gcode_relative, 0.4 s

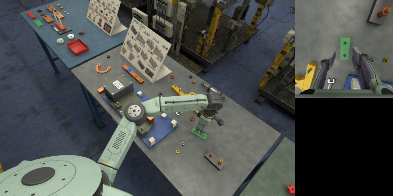R 708 -384 65, 0 0 -100, -95 32 0, 48. Base. Camera 117 -239 1005, 59 17 -79, 28 -96 0

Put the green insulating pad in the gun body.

G91 G1 X-0.4 Y0.7 Z-9.0
